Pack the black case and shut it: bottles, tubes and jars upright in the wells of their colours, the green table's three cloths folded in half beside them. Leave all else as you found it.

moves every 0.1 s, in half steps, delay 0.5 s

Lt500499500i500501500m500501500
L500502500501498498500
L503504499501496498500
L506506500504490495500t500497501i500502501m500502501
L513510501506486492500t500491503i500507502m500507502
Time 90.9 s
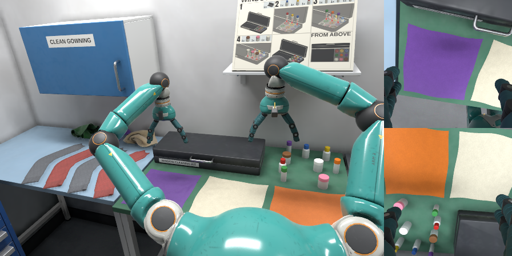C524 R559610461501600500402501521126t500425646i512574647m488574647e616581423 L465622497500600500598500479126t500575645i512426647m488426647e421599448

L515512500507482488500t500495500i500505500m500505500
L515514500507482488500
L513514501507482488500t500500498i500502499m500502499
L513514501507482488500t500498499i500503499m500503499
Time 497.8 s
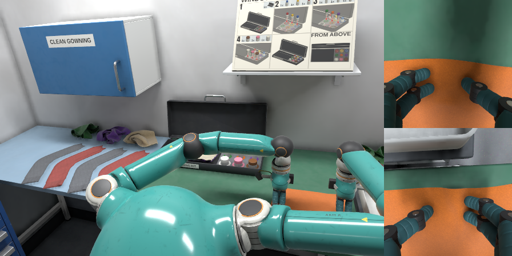C524 R609670431500600500467500406041t500471646i512530647m488528647e600617356 L563670447500600501533499594040t500528645i512468647m488473646e491616466

R503504508t500500501i500499500 L505504509t500494499i500507499m500505500
R503504508t500506499i500496499m500492499 L503504508t500501501i500501500m500501501
Rt500501500i500498500m500499500 Lt500494499i500507499m500504499
Rt500507498i500494499m500493499 Lt500501501i500502500m500501500
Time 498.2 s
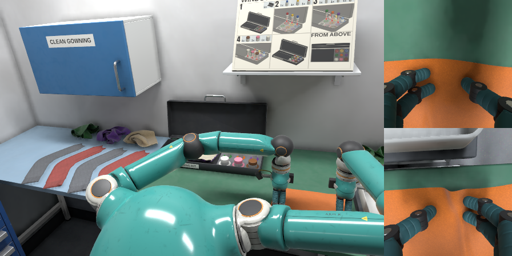C524 R609671432500600500467500406035t500476645i512528646m488528647e601617357 L563669447500600500533500594038t500526645i512468647m488475646e491616466

Rt500498500i500499500m500499499 L502504505t500493498i500508499m500506499
Rt500506498i500497499m500493498 Lt500500501i500502500m500500501
Rt500500501i500500501m500498499 Lt500494498i500507499m500504499
Rt500506499i500496500m500494500 Lt500506501i500511500m500496501
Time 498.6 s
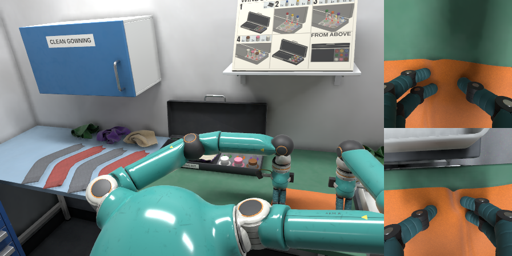C524 R609670433500600500467500406034t500477646i512524646m488532647e601617358 L564670448500600500534500594030t500521645i512468647m488479646e491616465

Rt500508497i500493498m500491499 Li500513500
Rt500495501i500502501m500493501 Li500513500
Ri500504501m500492501 L502504505i500514499
Rt500491502m500493501 Li500514498
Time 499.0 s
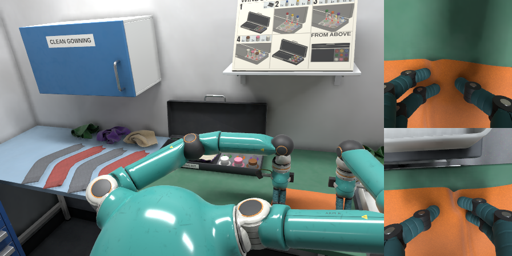C524 R609671433500600500467500406029t500480645i512521646m488532646e601617358 L564670448500600500533500594025t500517644i512468646m488482646e491616465

Rm500492500
Li500509498
Rm500492499 Li500506499
Rm500491499 Li500504499
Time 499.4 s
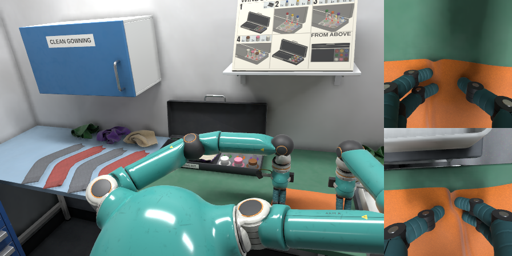C524 R609671433500600500467501406022t500483644i512518646m488526646e601617358 L564669448500600500533500594029t500523645i512473647m488479647e491616465

Li500501500
Rm500491498 Li500498500
Rm500491498 Li500497500
Rm500492498 Li500496500
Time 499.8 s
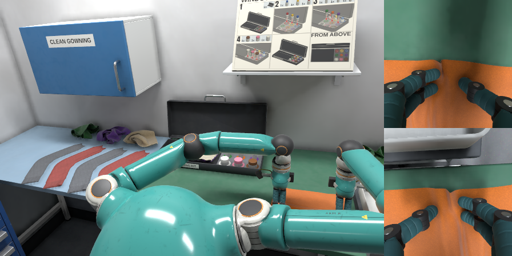C524 R609670433500600500467500406029t500477645i512522647m488525647e601617358 L564670449500600501533499594025t500523645i512483646m488478647e491616465

Li500495501
Rm500497499
Rm500498499 Li500497501
Rm500499499 Li500497501
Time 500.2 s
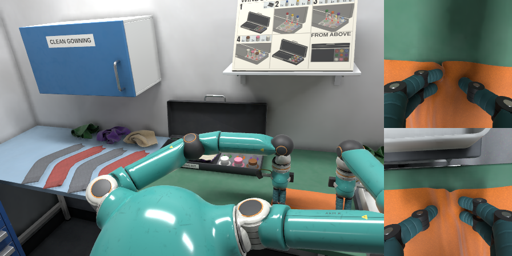C524 R609670433500600500467500406028t500477645i512522647m488523647e601617358 L564670449500600501534499594024t500523645i512485646m488478647e491616466

R503504503 L501502503i500496501
R504502506m500501500 L502502505
R503502508i500499500 L503502508
R503502508 L503502508i500498500m500502499
R505502509t500502500i500497500m500498500 L503504508t500499500i500502500m500502499
R504502510t500507498i500494498m500495499 L503504508t500494499i500507499m500505499
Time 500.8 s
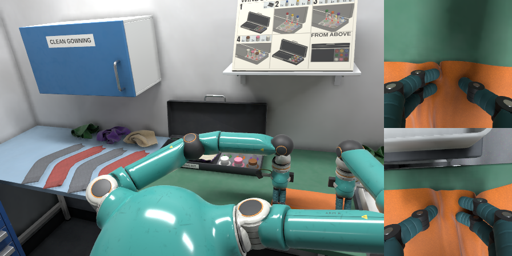C524 R609671433500600500467500406026t500477645i512522646m488518646e601617358 L564670449500600501534499594027t500523645i512481646m488477647e491616466

R502502510t500513496i500489497m500490497 L504504510t500499500i500502500m500501500
R503504508t500517494i500486496m500486496 L504504510t500493498i500507498m500506499
R502502505t500512496i500490497m500490497 Lt500501501i500501500m500499501
Rt500504499i500495499m500495499 L502504505t500495499i500507498m500504499
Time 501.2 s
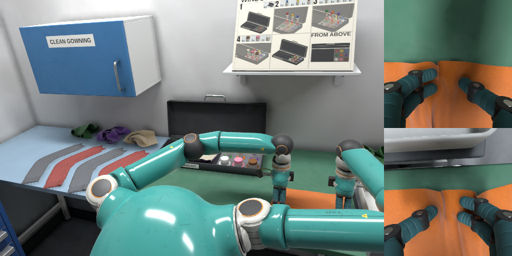C524 R610671434500600500467500406028t500477645i512524647m488520646e602617359 L564669450500600501534499594029t500523645i512477647m488478647e491616465

Rt500498502i500500501m500499501 L500502504t500502501i500501500m500499500
Rt500496503i500502502m500501502 Lt500497499i500503499m500502499
Rt500495503i500503502m500503502 Lt500495498i500505499m500504499
Rt500496503i500503502
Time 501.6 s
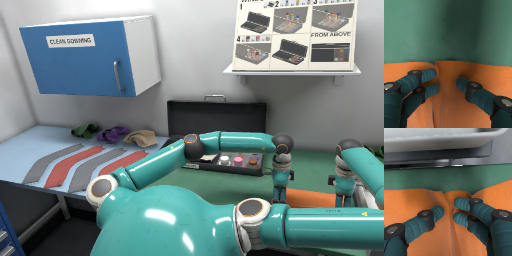C524 R610671436500600501467501406002t500492641i512512643m488510643e602617361 L565670451500600501533499594021t500518644i512478646m488482646e491617465

Rt500497502 Lt500497499
Rt500493502i500505502m500507502
Rt500492501i500507501m500509501 Lt500501501i500501500m500500501
Lt500502502i500500501m500499501
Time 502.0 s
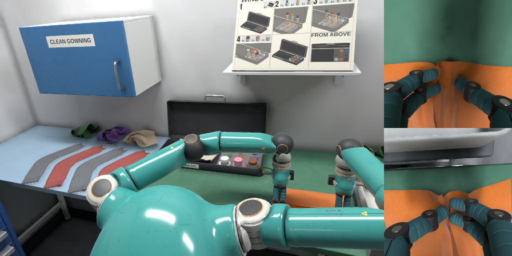C524 R610671436501600501467501406000t500492642i512510644m488508644e602617361 L565670452500600501533499594020t500518644i512479646m488483646e491617465

Rt500496500i500506501m500506501 Lt500503502i500499501
Ri500505501m500503501
hold
Ri500504501 Lm500499501
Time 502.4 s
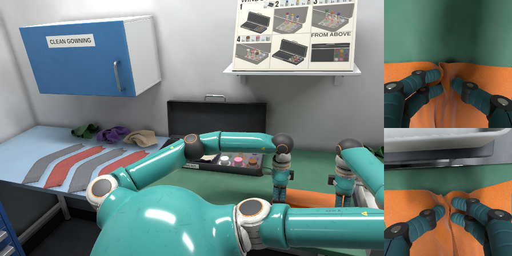C524 R610671436501600501467501406008t500487645i512513646m488512646e602617361 L565670452500600501533499594011t500513643i512482645m488487645e491617465

Ri500504501
Rt500501500i500501500m500500501
Rt500507498i500495499m500495499 Lt500501501i500500501m500498501
R500504500t500513495i500491497m500491497 Lt500502501
Rt500514495i500489497m500489496 Li500501501
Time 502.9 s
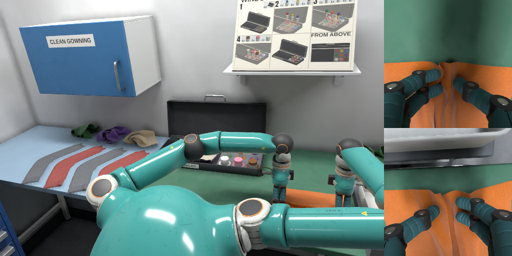C524 R610671436501600501467501406022t500480645i512519646m488518646e602617361 L565670452500600501533499594015t500516645i512482646m488486646e491617465

R502502501t500496502i500502501m500502501 Lt500502500m500497500
Lt500502500
Rt500494503i500504502m500504502 Lt500499500m500501500
Rt500502500i500499501m500499501 Lt500495499i500503499m500505499
Rt500507498i500496499m500496499 Lt500491497i500506498m500508498
Rt500507498i500496499m500496499 Lt500489496i500508497m500509497
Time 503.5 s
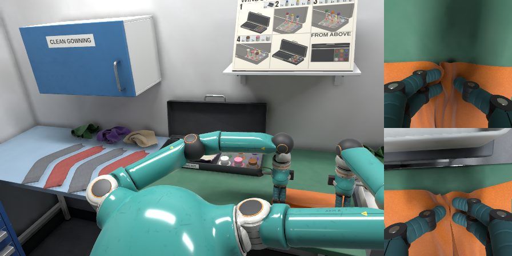C524 R610671436500600501467501406003t500491641i512512644m488511644e602617361 L565670452500600501533499594015t500517645i512483646m488485647e491616465

R501502503t500503499 Lt500493497i500506498m500505498
Ri500500501m500499500 Lt500499500i500502500m500502500
Ri500499500m500499500 Lt500500501i500501501
hold
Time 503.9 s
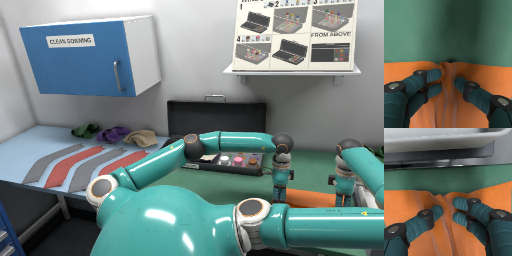C524 R611671436501600501467501406011t500485645i512514645m488513646e602617361 L565669452500600501533499594015t500516645i512483646m488485646e491616465

Rt500504499i500496499m500496499 Lt500496499i500504499m500504499
Rt500510496i500492497m500491497 Lt500491496i500508497m500508497
Rt500515493i500488495m500488495 Lt500487494i500511496m500511496
Rt500514493i500489495m500488495 Lt500487493i500511495m500512495
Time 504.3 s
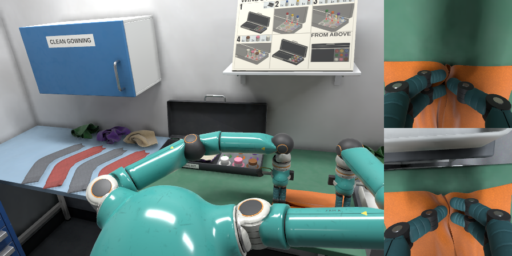C524 R611671436501600501467501406003t500491643i512511645m488510645e602617361 L565670452500600501533499594000t500508643i512490645m488492645e491617465

Lt500487493i500511495
Ri500490496 Lt500486493i500511495m500512495
Rm500489495
Rt500513493
Ri500490496 Li500512495
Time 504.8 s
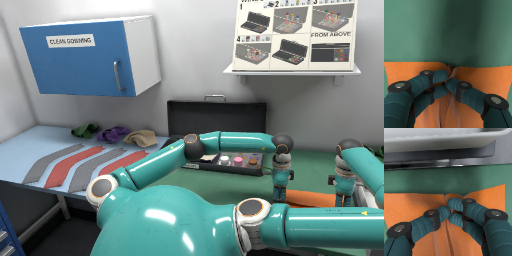C524 R611671436500600501467501406000t500495642i512507644m488507644e602617361 L565670452500600501533499594000t500505642i512492644m488494644e491617465

L500502500m500513494
hold
R502500501i500489495
R502498501 L500500500t500486492
R499494502 L502496501
R497488501 L502490501
R498486499 L503484499
R500484500 L503484499
R500484500502500501500e502508501 L501484498503500499500
R499484502 L501484498
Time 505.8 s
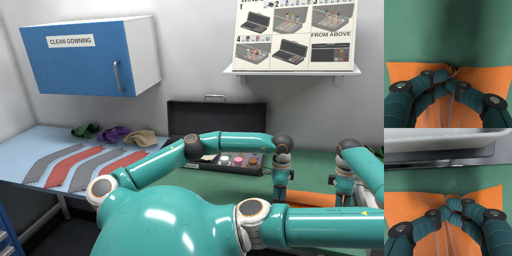C524 R611671436500600501467501406000t500496642i512506644m488506644e602617361 L565669452500600501533499594000t500505643i512493645m488494645e491616465

R498484499503500499500 L503484499
R498484499 L503484499
R498486499 L500486500503500499500
R499488502 L500490500
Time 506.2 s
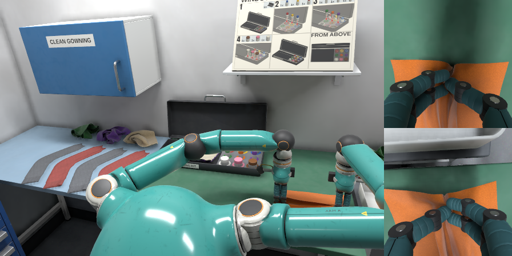C524 R610667436500600501467501406000t500496642i512506644m488505644e602616361 L565666452500600501533499594000t500505642i512494644m488494645e491615464

R499492502 L502492501
R500494500501500498500 L503494499
hold
hold
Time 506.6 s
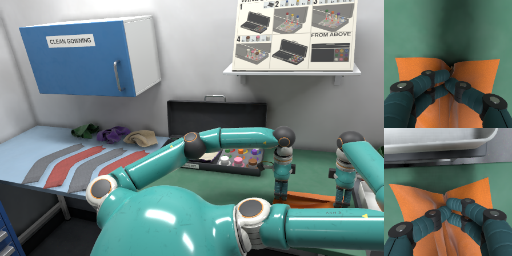C524 R610664436501600502467503406000t500496642i512506644m488505644e603617361 L566663451501600502533498594000t500505642i512494644m488494645e492613462

hold
hold
hold
hold
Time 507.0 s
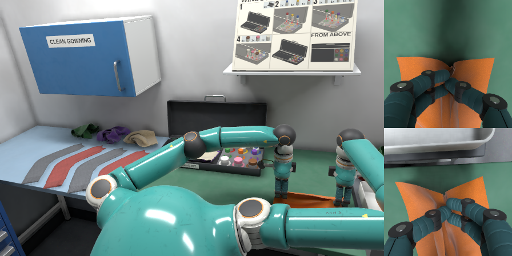C524 R610662437502600503467503406000t500496642i512506644m488505644e603617361 L566661451501600503533497594000t500505642i512494644m488494645e492612461

R500496500 L499496502
R497492501502500501500 L499490502
R497484501 L497482501
R498478499 L498478499503500499500
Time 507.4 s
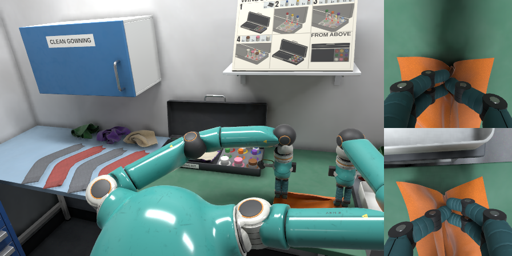C524 R610662437502600503467503406000t500496642i512506644m488505644e603617361 L566661451501600503533497594000t500505642i512494644m488494645e492612461

R496474498 L497476501
R496474500 L497476501
R497476501503500499500 L497474501
R497476501 L497474501
R496474500 L495474502503500499500
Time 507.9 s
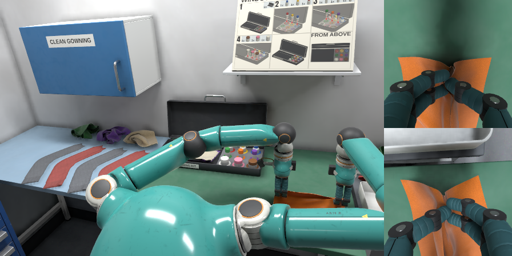C524 R610660437501600504467504406000t500496642i512506644m488505644e603617361 L566659452501600503533497594000t500505642i512494644m488494645e491611461

R495476502 L494476504
R495476502 L496476505
R495476502501500498500 L496476505
R494476504503500499500 L494476504502500501500
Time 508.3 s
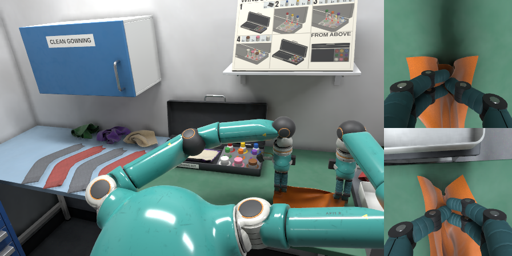C524 R609654437502600505467505406000t500496642i512506644m488505644e603617362 L565653452502600504533495594000t500505642i512494644m488494645e491608459

R491476505 L492476503
R491478505 L490478504503500499500
R489480506500500500500 L488480508
R483482508503500499500 L485480509
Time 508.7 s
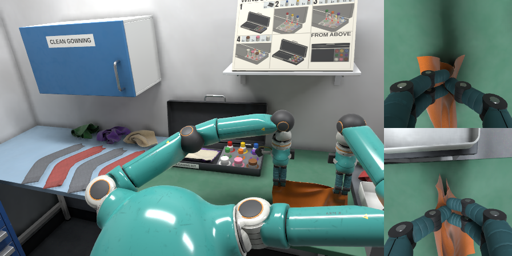C524 R608649437502600505467505406000t500496642i512506644m488505644e603617363 L564648453502600505533494594000t500505642i512494644m488494645e490605459

R483484508 L482484507
R483484508 L482486507503500499500
R481486509 L481486509
R481486509502500501500 L481484509
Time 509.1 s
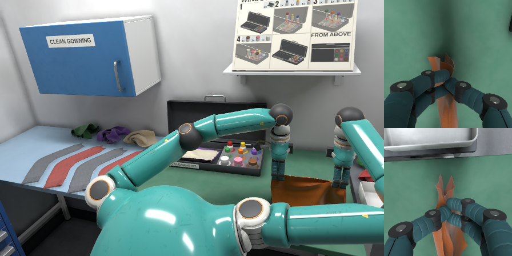C524 R606643438502600506467507406000t500496642i512506644m488505644e604616366 L562642454502600507533492594000t500505642i512494644m488494645e488602460

R481486509503500499500 L481486509
R481486509 L481486509502500501500
R481486509 L483486510
R485488509502500501500 L486488507
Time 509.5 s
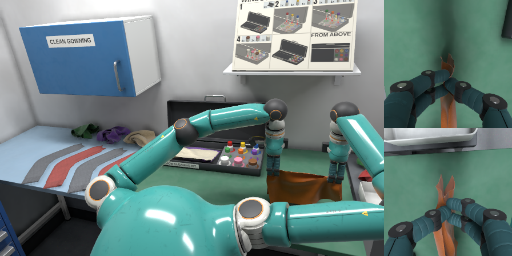C524 R602639440503600508467508406000t500496642i512506644m488505644e605615369 L558639455503600508533491594000t500505642i512494644m488494645e484599464

R489490506 L489490506
R492494503 L492494503
R495496502 L495496502501500498500
hold
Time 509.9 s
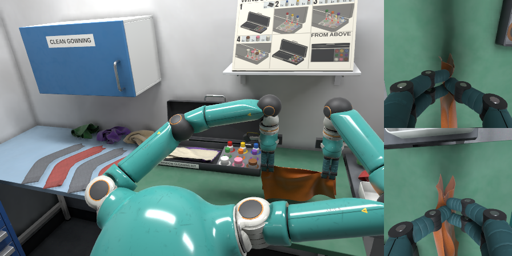C524 R598636442503600509467509406000t500496642i512506644m488505644e606614372 L554635458503600509533490594000t500505642i512494644m488494645e481597468

hold
hold
L500500500
hold
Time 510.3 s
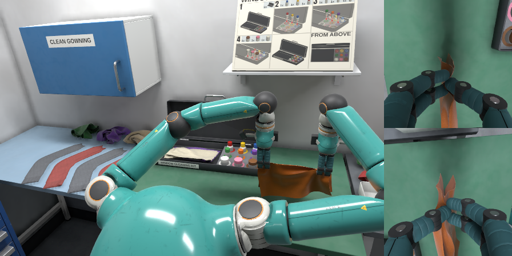C524 R595634443503600509467510406000t500496642i512506644m488505644e606614374 L552633459503600509533490594000t500505642i512494644m488494645e479595470

R497500503 L497500503
R490500504501500498500 L489500506
R476498511 L476498511
R461496520 L460496518502500501500
R451496523502500501500 L450496525
R449496524 L448496526
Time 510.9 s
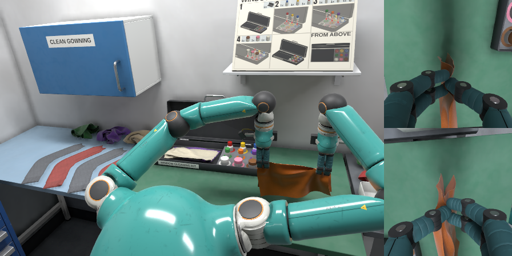C524 R595634443503600509467510406000t500496642i512506644m488505644e606614374 L551633459504599510533490594000t500505642i512494644m488494645e479595470

R449496524 L449496524500500500500
R449496524 L449496524
R449494524502500501500 L449496524502500501500
R449494524503500499500e497486542 L449496524
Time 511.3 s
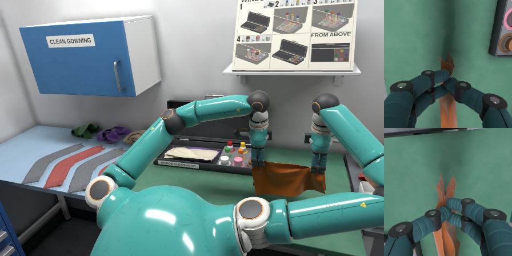C524 R590634446504599510467511406000t500496642i512506644m488505644e607613378 L546633461504599510533489594000t500505642i512494644m488494645e474594475

R449496524e495482543 L449496524
R449496524 L449494524500500500500
R450496525502500501500 L449494524503500499500
R450496525 L449496524
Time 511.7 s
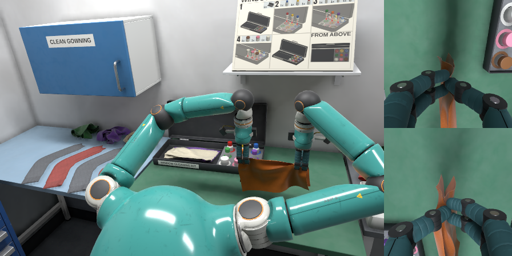C524 R577633452504599511467512406000t500496642i512506644m488505644e607611389 L533632468504599511533488594000t500505642i512494644m488494645e461593486

R449496524 L449496524
R449494524 L449496524
R449494524502500501500e480480548 L449496524502500501500
R449496524e479480545 L449496524
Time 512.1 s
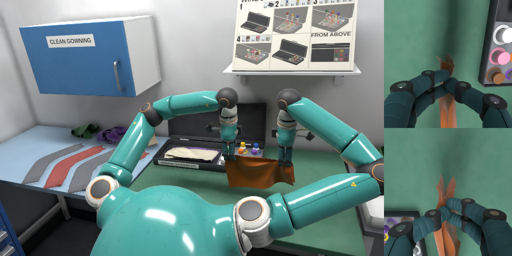C524 R567632456505599512467513407000t500496642i512506644m488505644e606608397 L523631472504599512533487593000t500505642i512494644m488494645e453593491

R449496524503500499500e478482547 L449496524
R450496525 L450496525500500500500
R450496525 L450496525
R449496524 L449494524502500501500
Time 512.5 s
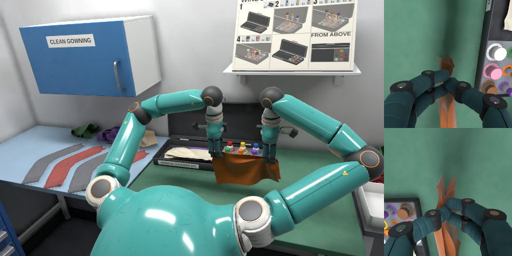C524 R556631462505599513467514407000t500496642i512506644m488505644e603605409 L512630478505599513533486593000t500505642i512494644m488494645e442593496

R449494524502500501500 L448494526
R450494525 L450496525503500499500
R450496525503500499500e464482539 L450496525
R450496526e463480536 L450496526502500501500e444504498
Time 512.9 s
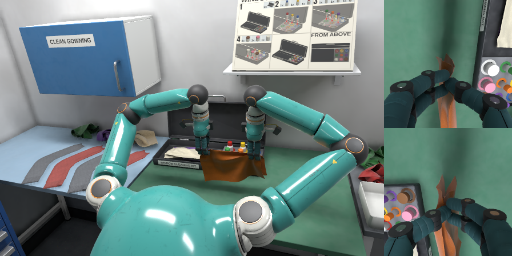C524 R543630468505599514467515407000t500496642i512506644m488505644e597601422 L499629484505599514533485593000t500505642i512494644m488494645e427595500

R451496529 L451498529502500501500
R453496530502500501500 L454496531503500499500
R454498532504500500500 L455498533
R455498533 L455498535503500499500
